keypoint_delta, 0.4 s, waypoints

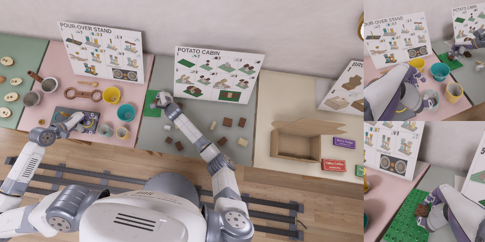R -141 1077 406, -52 85 5, 8 -1 100, 16, tips 15 25 124, 15 68 125, 6 45 63, -10 43 56, -22 41 51. L -413 944 239, 49 87 -8, -15 0 -99, 28, tips 15 -17 124, 16 -77 125, 6 -43 74, -10 -40 66, -21 -39 59. Base. Camera 1904, 0 96 27, 100 0 0

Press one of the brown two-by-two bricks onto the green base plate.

R500498500500500488501500510t500492500i500508500m500498507r500497504l501498505 L511494497500501496501501507t500504500i500496500m500500501r500500501l500500501 B500499500
